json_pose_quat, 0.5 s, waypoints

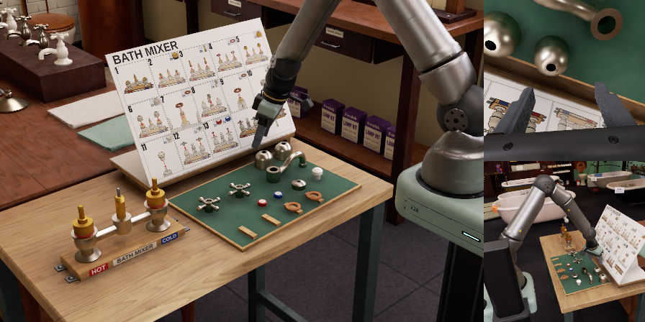R 155 -513 922, 16 -24 -96, 84 55 0, 68. Base. Camera 1186 677 1680, -56 -69 -47, -77 64 -1
{"arm": {"position": [0.155, -0.513, 0.922], "rotation": [0.130, 0.470, 0.870, -0.070], "gripper": 0.068}, "base": [0.000, 0.000, 0.000]}

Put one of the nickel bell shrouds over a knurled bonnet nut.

{"arm": {"position": [0.138, -0.516, 0.902], "rotation": [0.140, 0.419, 0.895, -0.066]}}
